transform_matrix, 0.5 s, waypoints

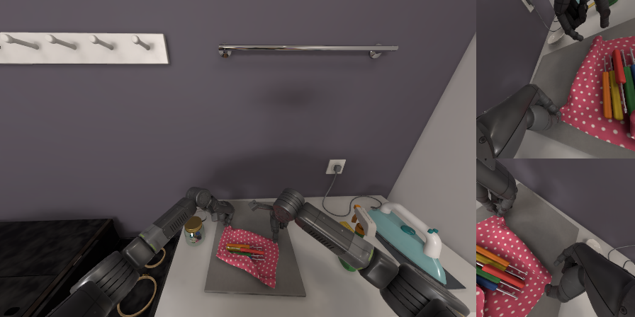R 519 -117 285, -20 2 -98, 98 -7 -20, 26, tips 15 18 124, 15 75 125, 6 44 74, -10 40 66, -21 39 59. L 598 76 239, 0 0 -100, -59 81 0, 0, tips 11 -43 125, 17 -50 125, 6 -45 63, -10 -43 56, -22 -42 51. Base. Camera 94 3 820, 89 4 -45, 4 -100 0
right matrix: 0.075 0.978 -0.196 0.519 0.997 -0.073 0.020 -0.117 0.006 -0.197 -0.980 0.285; gripper: 0.026; thumb: 0.015 0.018 0.124; index: 0.015 0.075 0.125; middle: 0.006 0.044 0.074; ring: -0.010 0.040 0.066; little: -0.021 0.039 0.059
left matrix: -0.809 -0.588 0.000 0.598 -0.588 0.809 -0.002 0.076 0.001 -0.001 -1.000 0.239; gripper: 0.000; thumb: 0.011 -0.043 0.125; index: 0.017 -0.050 0.125; middle: 0.006 -0.045 0.063; ring: -0.010 -0.043 0.056; little: -0.022 -0.042 0.051
base: 0.000 0.000 0.000

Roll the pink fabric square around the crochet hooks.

right matrix: 0.184 0.961 -0.206 0.512 0.983 -0.179 0.041 -0.118 0.002 -0.210 -0.978 0.284; gripper: 0.027; thumb: 0.015 0.019 0.124; index: 0.015 0.074 0.125; middle: 0.006 0.043 0.075; little: -0.021 0.039 0.060
left matrix: -0.809 -0.588 -0.005 0.598 -0.588 0.809 0.000 0.076 0.004 0.003 -1.000 0.238; thumb: 0.016 -0.059 0.119; index: 0.020 -0.035 0.119; little: -0.021 -0.041 0.051
